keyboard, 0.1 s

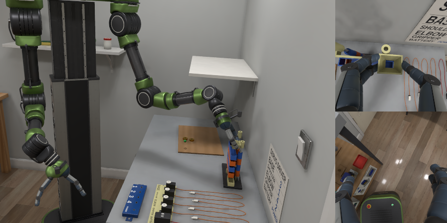R -381 747 1024, 21 87 -45, -90 0 -43, 126, tips 0 -88 137, 12 87 139, -12 87 139. L 326 555 1215, 52 85 -10, -14 -3 -99, 39, tips 0 28 144, 12 -31 147, -12 -27 146. Base. Camera 1556, 2 33 94, 100 -5 0

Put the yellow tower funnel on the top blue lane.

L> f6 x15
